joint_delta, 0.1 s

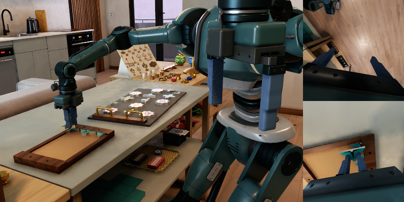R joints 84 50 -102 79 89 -73 -103, 522 -329 61, 0 0 -100, -73 -68 0, 21. L joints 2 109 12 100 111 -99 13, 358 473 338, 0 0 -100, 0 100 0, 110. Torso joints 391. Base. Camera 625 822 479, -34 -89 -29, -93 36 -3

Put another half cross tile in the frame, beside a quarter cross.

R501503500504499501501495 L506498498503499497502500 B526521501
